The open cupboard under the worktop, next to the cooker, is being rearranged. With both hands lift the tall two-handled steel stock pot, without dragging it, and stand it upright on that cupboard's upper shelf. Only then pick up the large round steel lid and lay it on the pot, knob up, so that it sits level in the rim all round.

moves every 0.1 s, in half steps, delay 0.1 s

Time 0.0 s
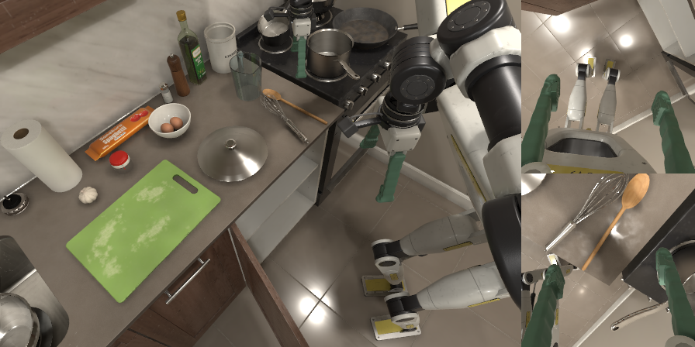C555 R522669476500600500493500600124e594573486 L554643349500600500494500600124e562566276

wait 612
E510503
E533509
E557515
E567518
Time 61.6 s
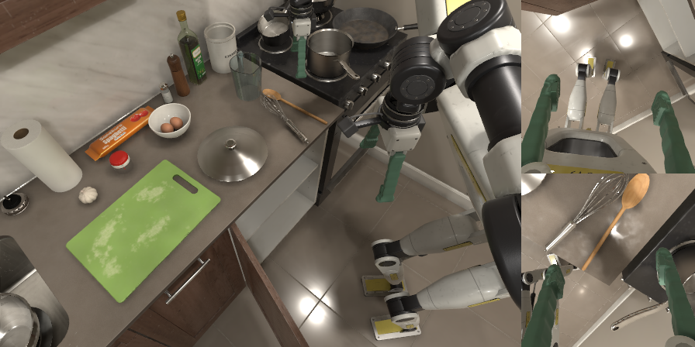C555 R522669476500600500493500600124e594573486 L554643349500600500494500600124e562566276

E555514
hold
hold
hold
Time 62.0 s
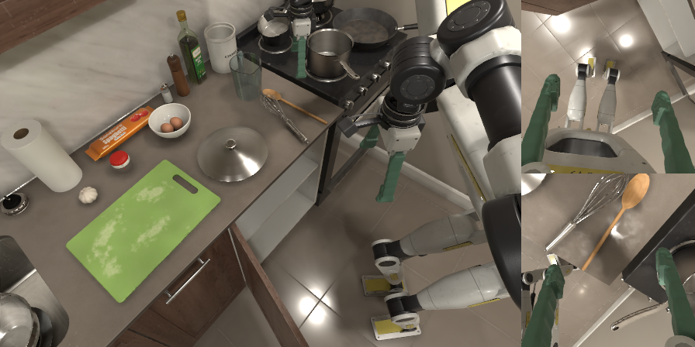C555 R522669476500600500493500600124e594573486 L554643349500600500494500600124e562566276

hold
hold
hold
hold
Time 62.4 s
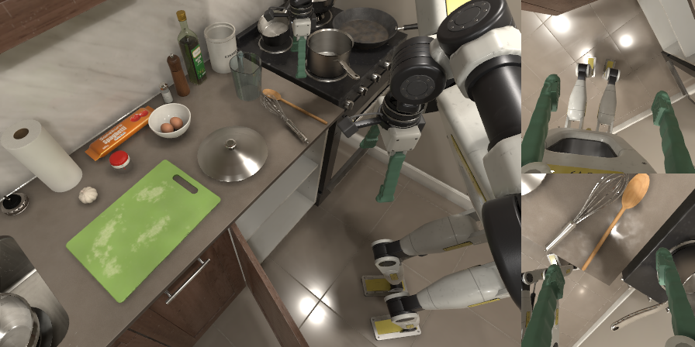C555 R522669476500600500493500600124e594573486 L554643349500600500494500600124e562566276

hold
hold
hold
hold
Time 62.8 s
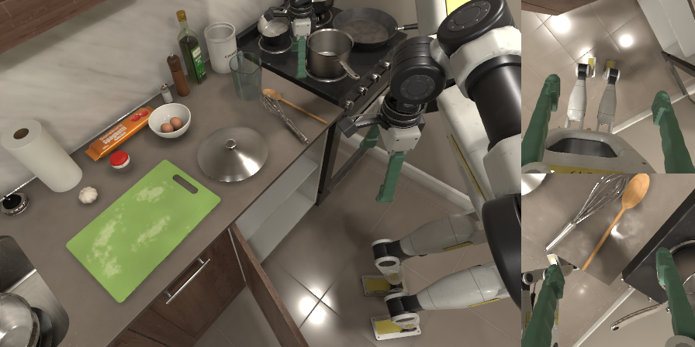C555 R522669476500600500493500600124e594573486 L554643349500600500494500600124e562566276

hold
hold
hold
hold
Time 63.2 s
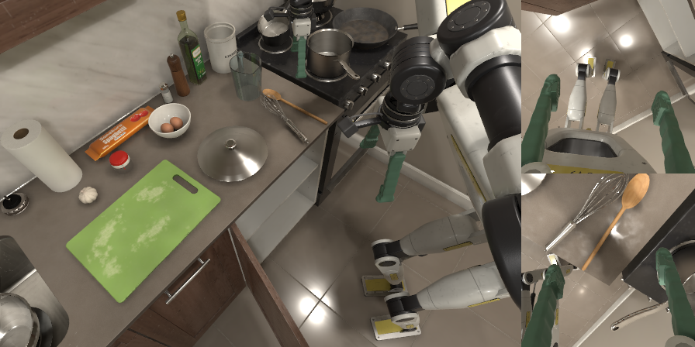C555 R522669476500600500493500600124e594573486 L554643349500600500494500600124e562566276

hold
hold
hold
hold
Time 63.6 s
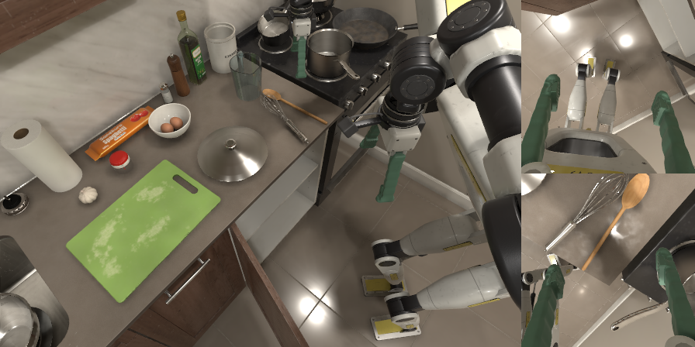C555 R522669476500600500493500600124e594573486 L554643349500600500494500600124e562566276

hold
hold
hold
hold
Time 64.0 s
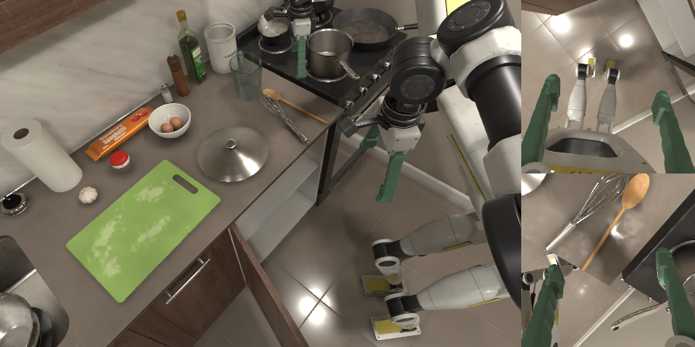C555 R522669476500600500493500600124e594573486 L554643349500600500494500600124e562566276

hold
hold
hold
hold
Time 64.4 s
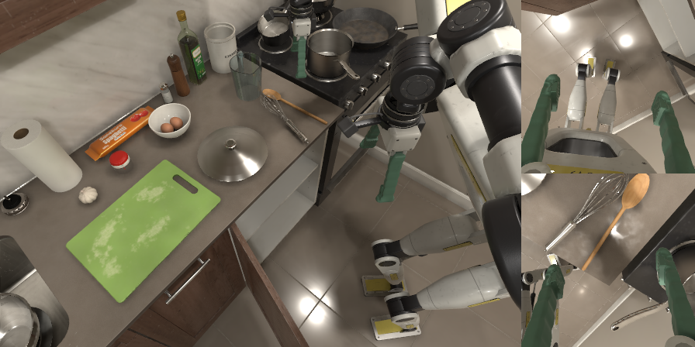C555 R522669476500600500493500600124e594573486 L554643349500600500494500600124e562566276

hold
hold
hold
hold
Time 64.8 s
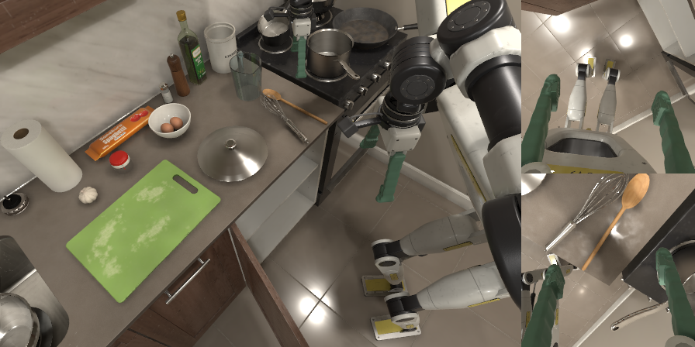C555 R522669476500600500493500600124e594573486 L554643349500600500494500600124e562566276

hold
hold
hold
hold
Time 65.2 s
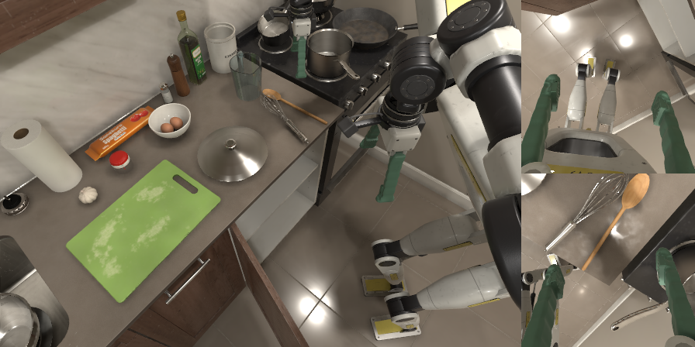C555 R522669476500600500493500600124e594573486 L554643349500600500494500600124e562566276

hold
hold
hold
hold
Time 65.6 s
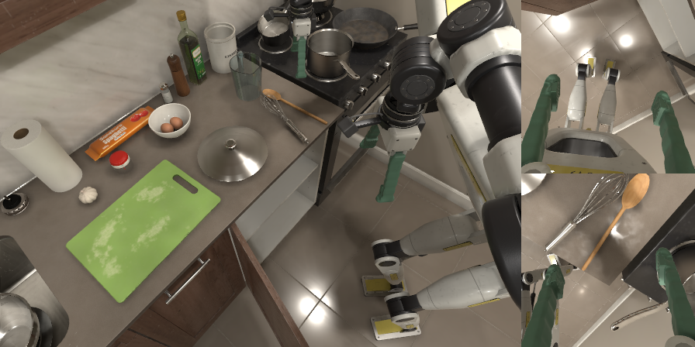C555 R522669476500600500493500600124e594573486 L554643349500600500494500600124e562566276

hold
hold
hold
hold
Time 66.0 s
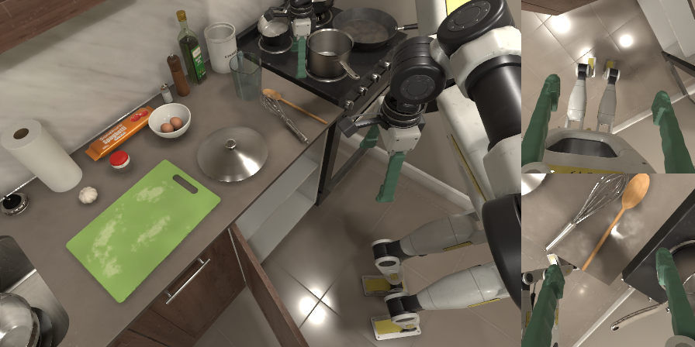C555 R522669476500600500493500600124e594573486 L554643349500600500494500600124e562566276

hold
hold
hold
hold
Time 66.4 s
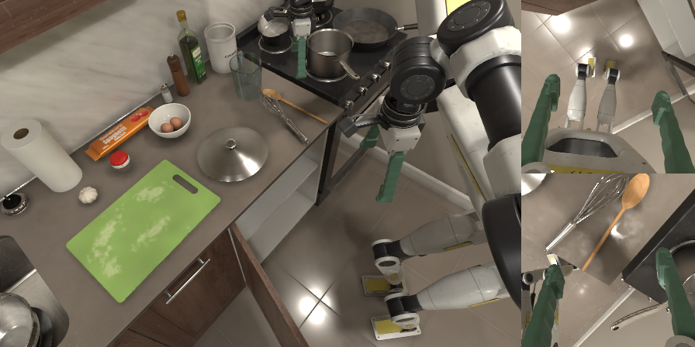C555 R522669476500600500493500600124e594573486 L554643349500600500494500600124e562566276

hold
hold
hold
hold
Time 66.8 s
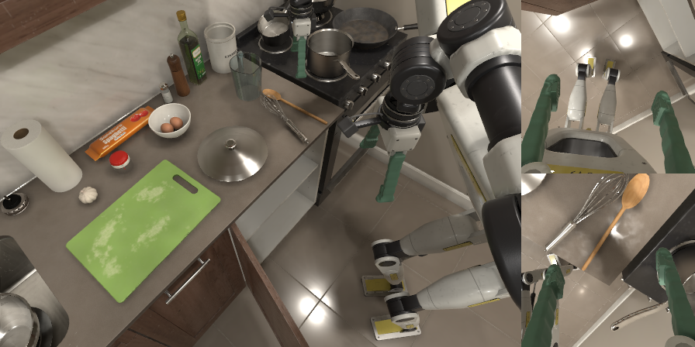C555 R522669476500600500493500600124e594573486 L554643349500600500494500600124e562566276

hold
hold
hold
hold
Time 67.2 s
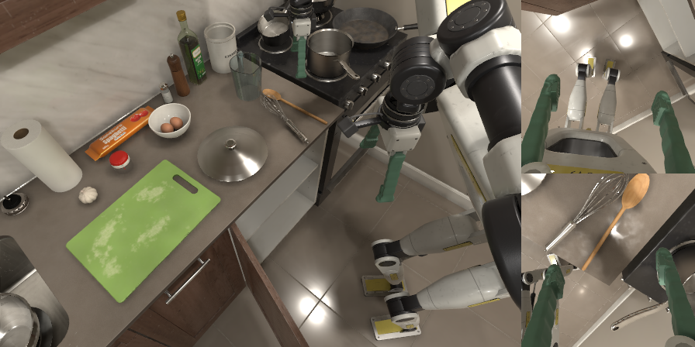C555 R522669476500600500493500600124e594573486 L554643349500600500494500600124e562566276

hold
hold
hold
hold
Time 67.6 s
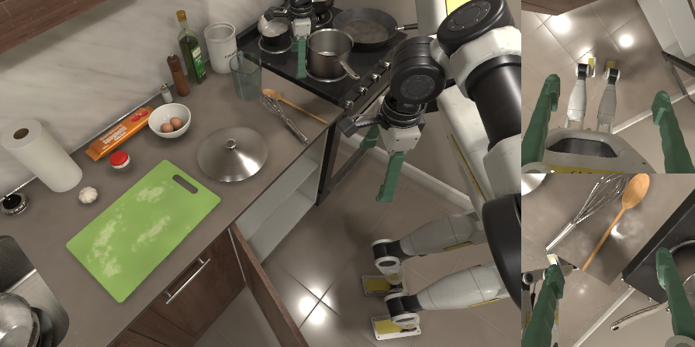C555 R522669476500600500493500600124e594573486 L554643349500600500494500600124e562566276

hold
hold
hold
hold
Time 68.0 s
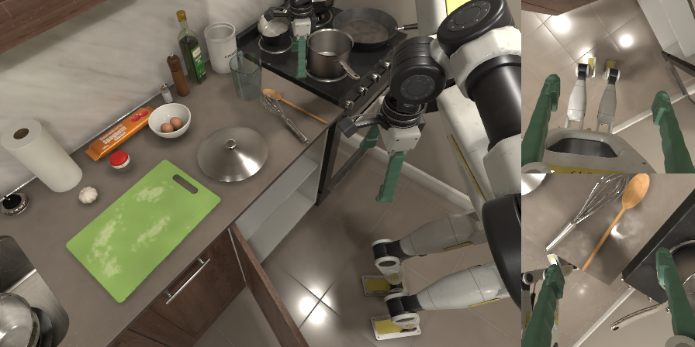C555 R522669476500600500493500600124e594573486 L554643349500600500494500600124e562566276

hold
hold
hold
hold
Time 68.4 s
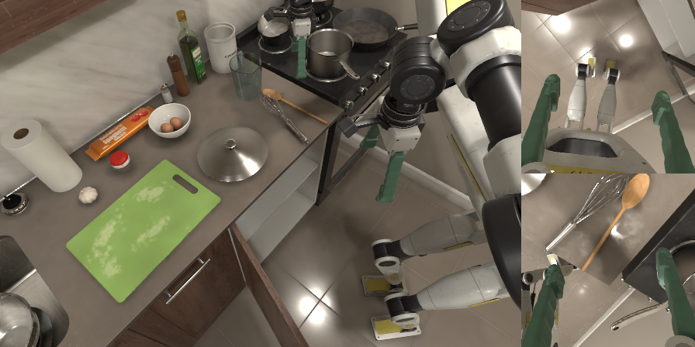C555 R522669476500600500493500600124e594573486 L554643349500600500494500600124e562566276

hold
hold
hold
hold
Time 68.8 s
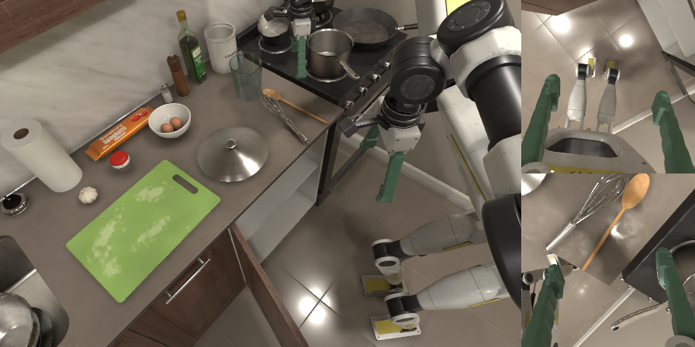C555 R522669476500600500493500600124e594573486 L554643349500600500494500600124e562566276

hold
hold
hold
hold
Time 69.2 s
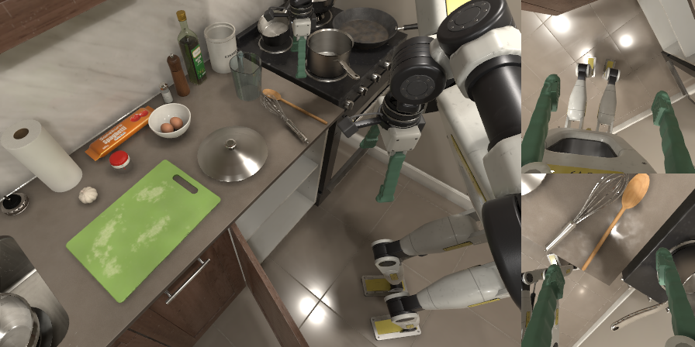C555 R522669476500600500493500600124e594573486 L554643349500600500494500600124e562566276

hold
hold
hold
hold
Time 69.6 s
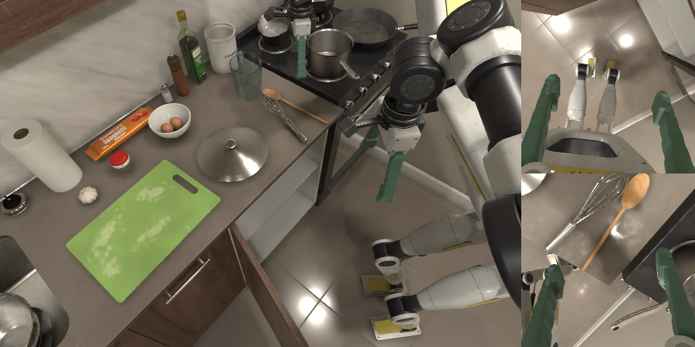C555 R522669476500600500493500600124e594573486 L554643349500600500494500600124e562566276

hold
hold
hold
hold
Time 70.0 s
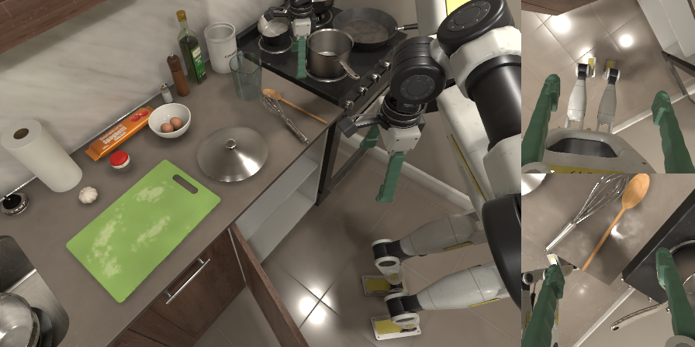C555 R522669476500600500493500600124e594573486 L554643349500600500494500600124e562566276

hold
hold
hold
hold
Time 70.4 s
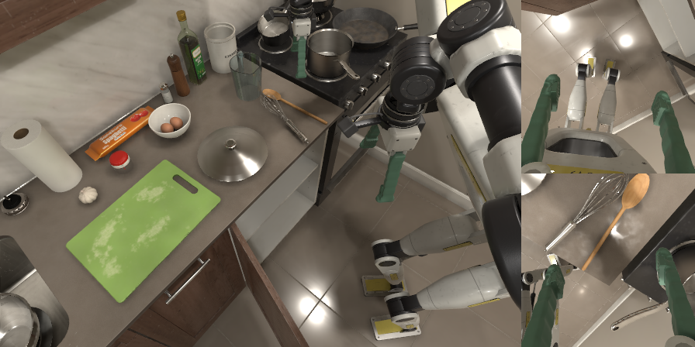C555 R522669476500600500493500600124e594573486 L554643349500600500494500600124e562566276

hold
hold
hold
hold
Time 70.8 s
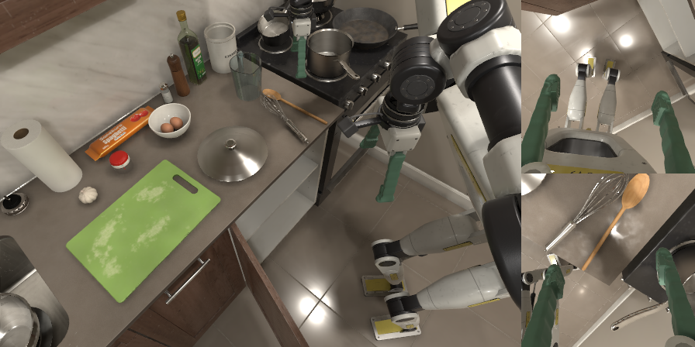C555 R522669476500600500493500600124e594573486 L554643349500600500494500600124e562566276

hold
hold
hold
hold
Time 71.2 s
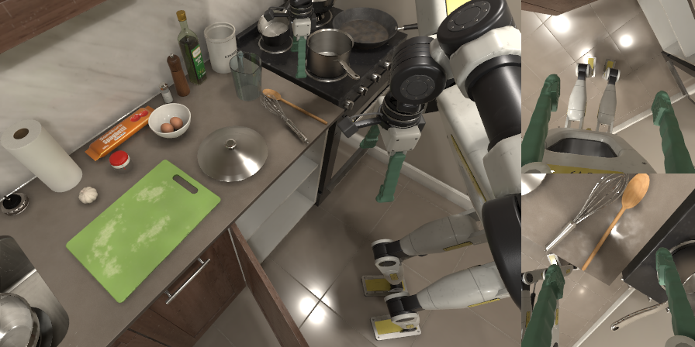C555 R522669476500600500493500600124e594573486 L554643349500600500494500600124e562566276

hold
hold
hold
hold
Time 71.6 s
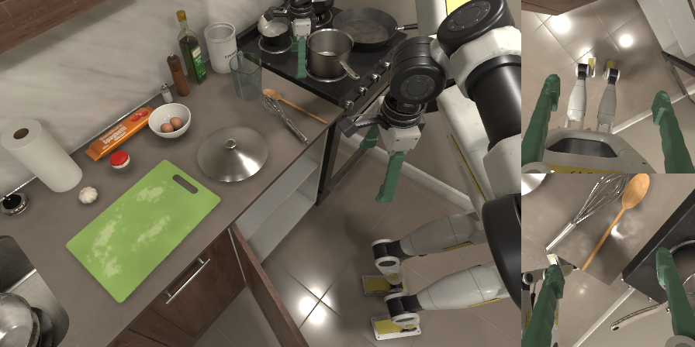C555 R522669476500600500493500600124e594573486 L554643349500600500494500600124e562566276

hold
hold
hold
hold
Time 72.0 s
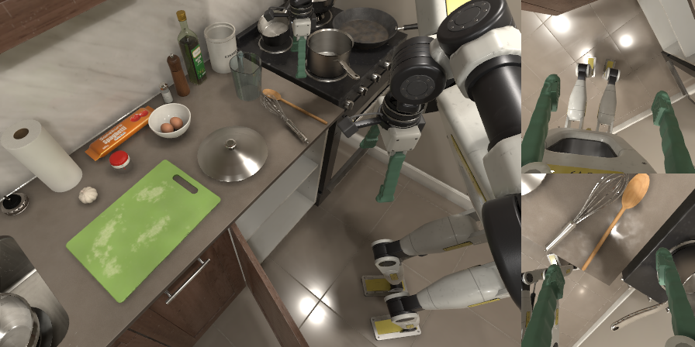C555 R522669476500600500493500600124e594573486 L554643349500600500494500600124e562566276

hold
hold
hold
hold
